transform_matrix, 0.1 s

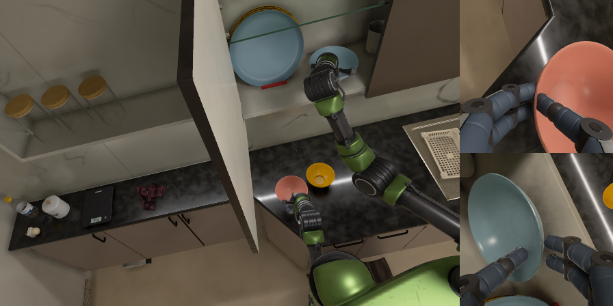R 726 61 691, 52 -27 -81, -74 33 -58, 17, tips 0 -18 145, 12 16 146, -12 17 147. L 514 248 153, 40 30 -86, 90 -33 30, 0, tips 0 5 145, 12 -7 146, -12 -8 146. Base. Camera -32 356 1474, 56 8 -83, -12 -98 -18
right matrix: -0.424 -0.744 0.517 0.726 -0.905 0.329 -0.270 0.061 0.031 -0.582 -0.813 0.691; gripper: 0.017; thumb: 0.000 -0.018 0.145; index: 0.012 0.016 0.146; middle: -0.012 0.017 0.147
left matrix: 0.198 0.895 0.399 0.514 0.893 -0.333 0.304 0.248 0.405 0.296 -0.865 0.153; gripper: 0.000; thumb: 0.000 0.005 0.145; index: 0.012 -0.007 0.146; middle: -0.012 -0.008 0.146
base: 0.000 0.000 0.000

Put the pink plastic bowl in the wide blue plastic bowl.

right matrix: -0.425 -0.741 0.520 0.704 -0.905 0.350 -0.241 0.060 -0.003 -0.573 -0.819 0.684; gripper: 0.027; thumb: 0.000 -0.023 0.145; index: 0.012 0.021 0.146; middle: -0.012 0.021 0.147
left matrix: 0.189 0.870 0.456 0.516 0.894 -0.345 0.288 0.239 0.407 0.353 -0.842 0.171; thumb: 0.000 -0.014 0.133; index: 0.012 0.008 0.139; middle: -0.012 0.008 0.138
